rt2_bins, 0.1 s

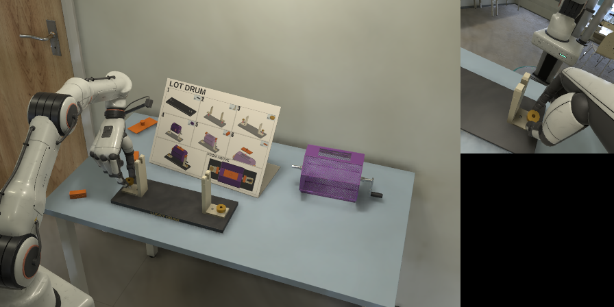R 588 157 62, 6 -26 -96, -97 -23 0, 12, tips 21 43 176, 22 87 178, 10 64 88, -15 61 79, -31 59 72. Base. Camera -356 -853 1116, 68 45 -58, 56 -83 1

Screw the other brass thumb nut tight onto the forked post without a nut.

0 128 128 126 128 128 128 255 128 128 128 128 128 128 128 128 128 128 128 128 128 128 128 128 128 128
